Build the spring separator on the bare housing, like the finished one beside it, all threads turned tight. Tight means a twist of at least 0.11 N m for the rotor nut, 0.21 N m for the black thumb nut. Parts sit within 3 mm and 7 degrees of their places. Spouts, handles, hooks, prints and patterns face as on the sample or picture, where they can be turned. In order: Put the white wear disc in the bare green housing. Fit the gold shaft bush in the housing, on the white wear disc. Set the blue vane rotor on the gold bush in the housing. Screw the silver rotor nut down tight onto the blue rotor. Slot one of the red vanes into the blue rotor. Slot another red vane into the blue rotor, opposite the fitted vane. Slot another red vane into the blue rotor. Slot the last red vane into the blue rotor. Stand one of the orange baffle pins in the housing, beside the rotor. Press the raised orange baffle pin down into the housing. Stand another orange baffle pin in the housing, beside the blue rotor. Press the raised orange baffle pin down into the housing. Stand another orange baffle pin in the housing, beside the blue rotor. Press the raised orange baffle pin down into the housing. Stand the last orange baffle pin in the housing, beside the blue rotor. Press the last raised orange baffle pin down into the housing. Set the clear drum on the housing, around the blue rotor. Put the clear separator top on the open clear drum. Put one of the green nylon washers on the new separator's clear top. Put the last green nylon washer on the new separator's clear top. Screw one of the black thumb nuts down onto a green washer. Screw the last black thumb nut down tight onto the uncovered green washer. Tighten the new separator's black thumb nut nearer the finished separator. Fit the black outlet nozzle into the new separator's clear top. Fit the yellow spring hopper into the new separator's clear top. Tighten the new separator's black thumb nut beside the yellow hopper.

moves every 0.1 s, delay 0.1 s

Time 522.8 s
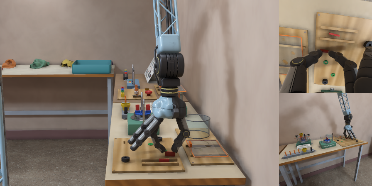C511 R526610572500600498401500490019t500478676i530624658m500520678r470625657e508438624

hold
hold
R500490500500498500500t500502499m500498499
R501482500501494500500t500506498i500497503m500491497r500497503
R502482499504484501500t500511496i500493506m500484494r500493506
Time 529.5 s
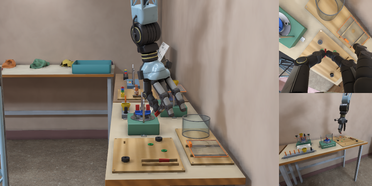C511 R519582609521598507566491425000t500488676i530595676m500509678r470594676e486402580

R491485522510489491500
R490485523510488491500
R490485526512487491500
R489483528514486491500
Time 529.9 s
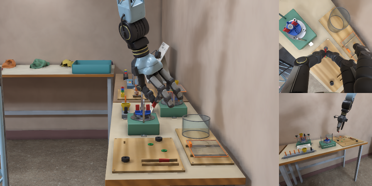C511 R515575619531592523576491436000t500488675i530595676m500509678r470594676e470406560

R488481529515485491500
R487483533517484491500
R484487542520481491500
R484494543522480491500
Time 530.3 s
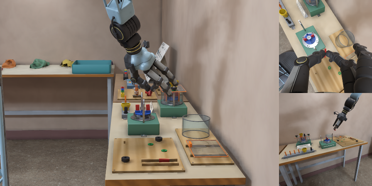C511 R511567633533580550588492454000t500488675i530595676m500509678r470594676e450418541

R487508534520482493500
R491522524518485495500e469572484
R493530520516486497500e484566496
R496534516517486498500e497563506
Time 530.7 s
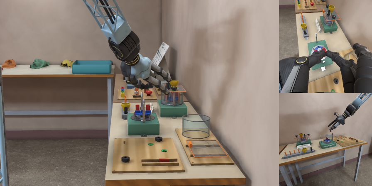C511 R507573646525562574596493474000t500488675i530595676m500509678r470594676e438445534

R497540509517485499500e511560516
R499541504516486499500e519552521
R500534502511490499500e515541519
R500523501506495500500e509527513
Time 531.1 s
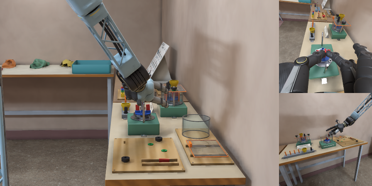C511 R506588648510544589599494491000t500488675i530595676m500509678r470594676e443467541

R499511500t500525487i500499500m500461476
Rt500520490i500497501m500468482r500497501
R500500500500500500500t500514494i500495502m500476488r500495502
R500500500t500512495i500498501m500480490r500497501
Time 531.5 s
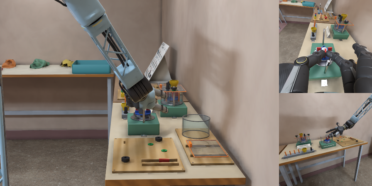C511 R505591649509542590600495493000t500488676i530592677m500510678r470592677e444470542

Ri500501500r500501500
hold
R500500501499499500500
R501500502499498501500i500501499m500479490r500502499
R501501502499498501500
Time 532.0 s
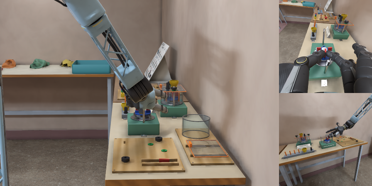C511 R505591649508542590600495494000t500488676i530593677m500510678r470593677e445469543

R501502501
R500503500
R500506500
R500507501
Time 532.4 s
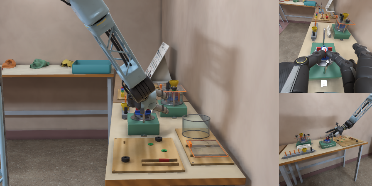C511 R506592649506543590600496495000t500488676i530594676m500510678r470594676e446470544

hold
R500502500t500514494i500501500m500477489
Rt500517492m500473486
Rt500519491m500469483
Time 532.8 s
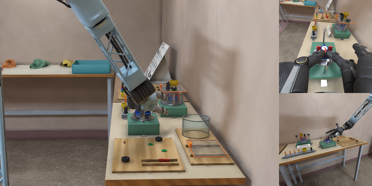C511 R506593649506543590600496495000t500488676i530594676m500510678r470594676e446471544

R500502501t500523488m500464478
R500504500t500526486m500461475
R500507500t500527485m500459473
R500508501
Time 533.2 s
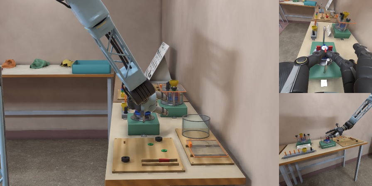C511 R506594649506543590600496495000t500488675i530595676m500510678r470594676e446472545

R499508501t500526486
R500506501
R500504500
R500500501
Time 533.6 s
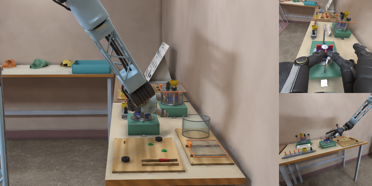C511 R506595649506542590600496495000t500489675i530595676m500510678r470594676e446473545

R500499501
R500499501
Rt500523488i500499500m500462477
Rt500519491i500498501m500468482r500498501
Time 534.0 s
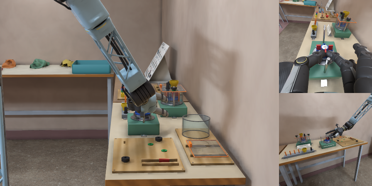C511 R506595649506543590600496495000t500488675i530595676m500510678r470594676e446472545

Rt500514494i500496502m500476488r500496502
Rt500508497i500498501m500486494r500498501
Rt500501499i500501499m500498499r500501499
R500500500t500500499m500500499r500503499
Rt500500499m500500499
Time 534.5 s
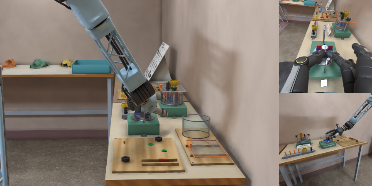C511 R506595649506543590600496495001t500487676i530592677m500511678r470593677e446472545

Rt500500499
Rt500499500i500501500m500500499
Rt500496500m500503500
Rt500492500i500514493m500508500r500514492
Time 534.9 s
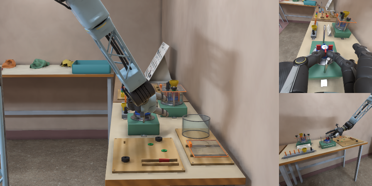C511 R506595649506543590600496495004t500486676i530594676m500512678r470595676e447472545

Rt500492500i500517491r500517491
Rt500496500i500517490m500504500r500517490
Ri500516489r500516489
Ri500513490r500512490
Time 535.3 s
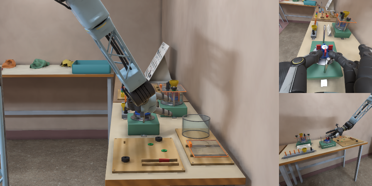C511 R506595649506543590600496495017t500479676i530612667m500519678r470613667e446472545

Ri500509492r500509493
Ri500505496r500504496
R499494500499501500500
R499482500499502500500i500501499r500505496
